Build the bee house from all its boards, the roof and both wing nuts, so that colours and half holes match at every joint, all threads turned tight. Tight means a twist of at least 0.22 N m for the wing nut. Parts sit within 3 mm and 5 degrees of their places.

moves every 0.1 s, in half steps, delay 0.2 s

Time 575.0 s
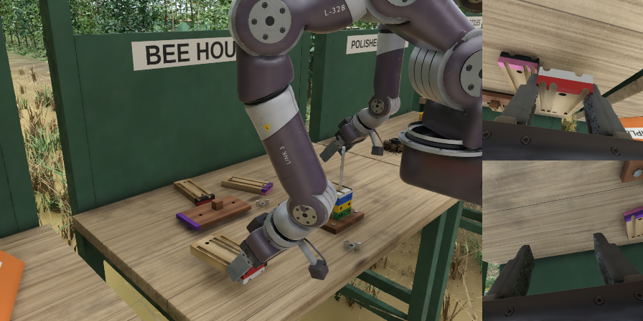C519 R564598545456577547427500432076e597485511 L499609419457580542430500429057e505498391

L540430573503504502500
L541432574503506502500
L546436575502506501500
L548440576502506501500
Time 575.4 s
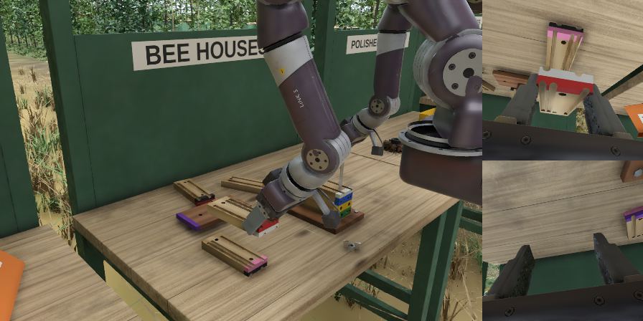C519 R564598546456577547427500432076e597485511 L507593435458580543428500430057e512483412

L549442577
L553444574503504499500
L556446574503506499500e605442538
L557452575e605448527
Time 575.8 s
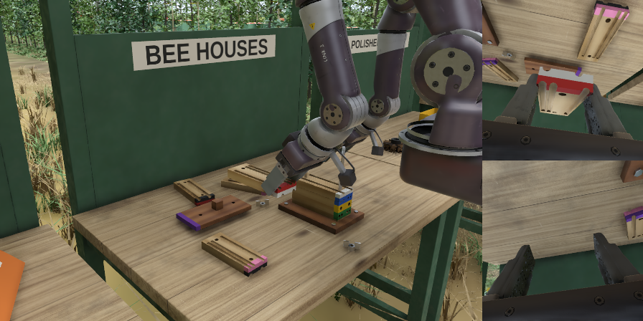C519 R564598546456577547427500432076e597485511 L518581451458579544426500432057e530469431

L560456574502504501500e600458512
L565460575502504501500e591466504
L567466574e580474504
L571474571
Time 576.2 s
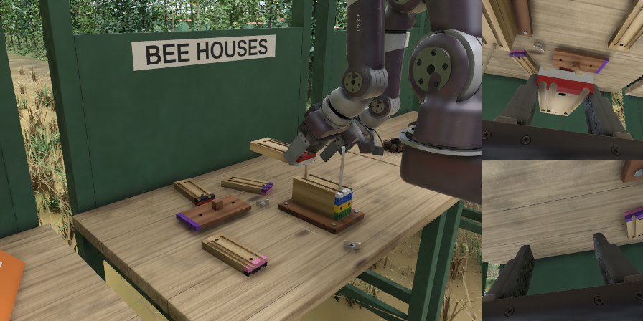C519 R565598546456577547427500432076e597485511 L531571467459579546425499434057e553457437

L575482569
L579492562
L579502555501500498500
L562508540499498497500
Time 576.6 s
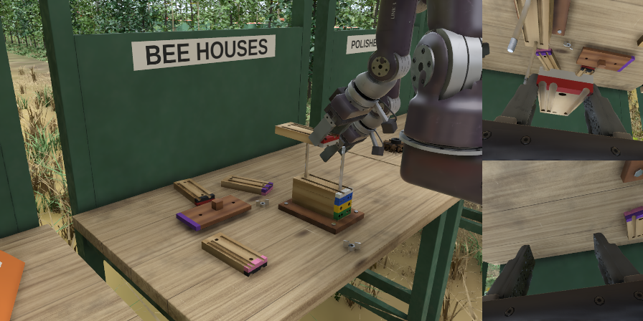C519 R565598546456577547427500432076e597485511 L547566483459579546425500434057e570453440

L541508525500498500500
L520504510500498500500
hold
hold
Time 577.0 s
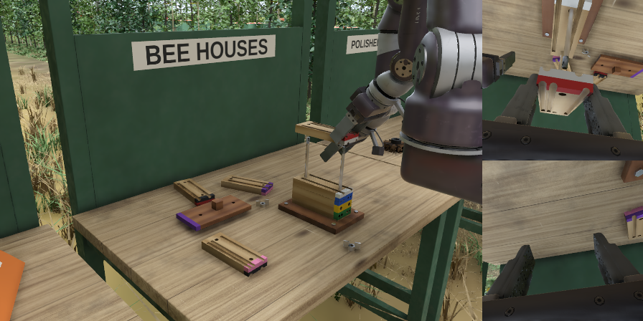C519 R565598546456577547427500432076e597485511 L559568491459579545426500433057e580455445

hold
hold
L499498497
L498498496
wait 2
